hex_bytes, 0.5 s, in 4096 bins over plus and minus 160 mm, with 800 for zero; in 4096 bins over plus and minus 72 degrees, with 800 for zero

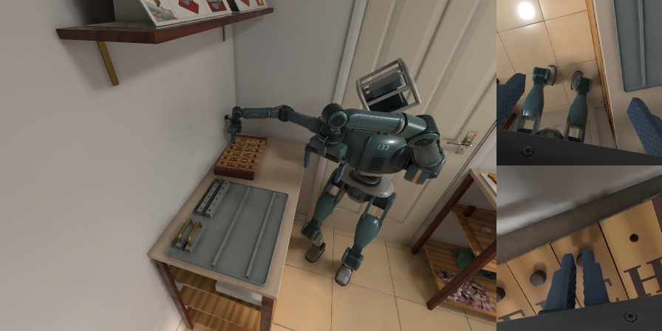R -111 786 1326, -17 98 8, 42 0 91, 9. L 252 496 616, 0 100 0, -72 0 69, 110. Base. Camera 854, -1 60 80, 100 1 0

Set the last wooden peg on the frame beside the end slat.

6A62C376480C8047AEBC2800800800800800800000800800800
